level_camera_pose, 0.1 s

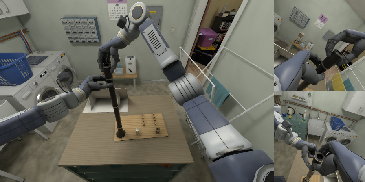R -127 247 414, -14 93 -33, -95 -4 30, 25, tips 19 26 124, 22 66 126, 3 66 126, -13 59 121, -27 61 109. L -132 315 413, 87 26 42, 43 0 -90, 23, tips 15 -26 124, 24 -63 126, 6 -64 125, -10 -43 56, -22 -42 51. Base. Head -5 42. Camera 836, 0 67 74, 100 0 0
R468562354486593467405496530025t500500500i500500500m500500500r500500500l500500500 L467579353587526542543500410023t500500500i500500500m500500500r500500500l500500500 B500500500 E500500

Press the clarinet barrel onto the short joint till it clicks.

R468562354487593466404497529023t500499500m500501500r500501500l500501500 L467579353587526542543500410008t500483495i499509497m500508497
